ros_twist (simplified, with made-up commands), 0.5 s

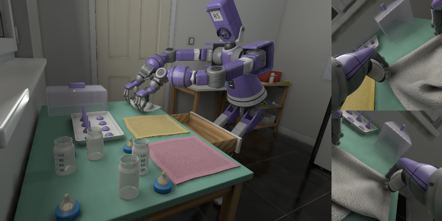R 690 -203 804, 4 0 -100, 100 1 4, 2, tips 15 42 123, 20 59 126, 3 58 126, -13 51 122. L 688 -12 806, 5 0 -100, -100 -1 -5, 1, tips 16 -42 122, 22 -59 125, 4 -58 125, -12 -53 122. Base. Camera 1076 985 1142, -46 -84 -30, -89 46 7

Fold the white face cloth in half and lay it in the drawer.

right_twist: {linear: {x: 0.010, y: 0.001, z: -0.005}, angular: {x: 0.01, y: 0.11, z: 0.00}}
right_gripper: {position: 0.018}
right_thumb: {thumb_x: -0.009, thumb_y: -0.074, thumb_z: 0.029}
right_index: {index_x: 0.003, index_y: 0.045, index_z: 0.015}
right_middle: {middle_x: 0.000, middle_y: 0.028, middle_z: 0.009}
right_ring: {ring_x: 0.000, ring_y: 0.020, ring_z: -0.001}
left_twist: {linear: {x: 0.000, y: 0.000, z: 0.000}, angular: {x: 0.00, y: 0.00, z: 0.00}}
left_gripper: {position: 0.000}
left_thumb: {thumb_x: 0.000, thumb_y: 0.000, thumb_z: 0.000}
left_index: {index_x: 0.000, index_y: 0.000, index_z: 0.000}
left_middle: {middle_x: 0.000, middle_y: 0.000, middle_z: 0.000}
left_ring: {ring_x: 0.000, ring_y: 0.000, ring_z: 0.000}
cmd_vel: {linear: {x: 0.000, y: 0.000}, angular: {z: 0.000}}
